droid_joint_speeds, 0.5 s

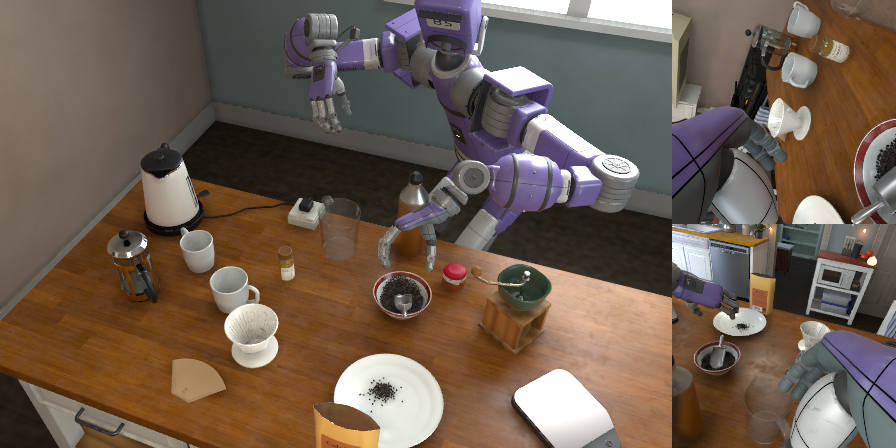R joints 107 36 -41 121 -89 88 -129, 411 -11 301, -26 34 -91, 79 61 0, 60, tips 15 9 124, 21 84 126, 4 85 126, -12 84 122. L joints 127 95 -91 131 58 -53 -1, 480 377 182, 38 44 -81, -81 59 -6, 75, tips 15 -2 125, 21 -92 125, 4 -92 125, -13 -91 122. Torso joints 369. Camera 1068 1094 1121, -37 -64 -67, -86 50 -1

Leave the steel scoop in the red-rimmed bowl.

[0.00, 0.00, 0.00, 0.00, 0.00, 0.00, 0.00, 0.38, 0.000, 0.000, 0.000, 0.000, 0.000, 0.000, 0.000, 0.000, 0.000, 0.000, 0.000, 0.000, 0.01, 0.00, 0.02, 0.00, 0.03, -0.01, -0.01, 0.00, 0.000, 0.014, -0.004, 0.001, -0.021, -0.002, 0.000, -0.014, 0.001, 0.000, -0.022, 0.000, 0.000]
